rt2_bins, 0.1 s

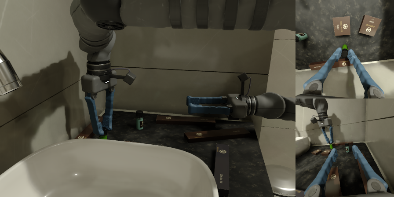R 528 65 93, 66 75 0, 75 -66 2, 52. L 610 349 66, 0 0 -100, -35 94 0, 21. Camera -50 710 413, 74 -59 -33, -62 -78 0

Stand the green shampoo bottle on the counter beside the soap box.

0 128 128 128 128 128 128 148 128 128 128 128 128 128 160
